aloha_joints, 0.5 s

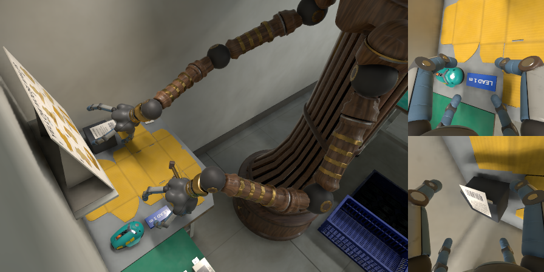R joints -2 64 -70 48 5 -72 -9, 1006 -10 922, 73 -33 -60, 41 91 0, 190, tips 0 -105 179, 105 0 179, 0 105 179, -105 0 179. L joints 65 33 -63 102 36 -77 84, 786 382 880, 59 -16 -79, -26 -97 0, 116, tips 0 68 179, 68 0 179, 0 -67 179, -68 0 179. Torso joints 354. Base. Camera 751 856 1808, -14 -65 -75, -99 14 6
[1.129, 0.576, -1.095, 1.779, 0.631, -1.340, 1.464, 0.59, 0.000, 0.068, 0.179, 0.068, 0.000, 0.179, 0.000, -0.067, 0.179, -0.068, 0.000, 0.179, -0.028, 1.114, -1.225, 0.842, 0.092, -1.262, -0.152, 0.97, 0.000, -0.105, 0.179, 0.105, 0.000, 0.179, 0.000, 0.105, 0.179, -0.105, 0.000, 0.179, 0.354, 0.000, 0.000, 0.000]

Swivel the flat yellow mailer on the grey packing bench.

[1.126, 0.573, -1.095, 1.771, 0.625, -1.331, 1.462, 0.59, 0.000, 0.068, 0.179, 0.067, 0.000, 0.179, 0.000, -0.068, 0.179, -0.067, 0.000, 0.179, -0.032, 1.111, -1.225, 0.831, 0.091, -1.249, -0.150, 0.97, 0.000, -0.104, 0.179, 0.105, 0.000, 0.179, 0.000, 0.105, 0.179, -0.105, 0.000, 0.178, 0.354, 0.000, 0.000, 0.000]
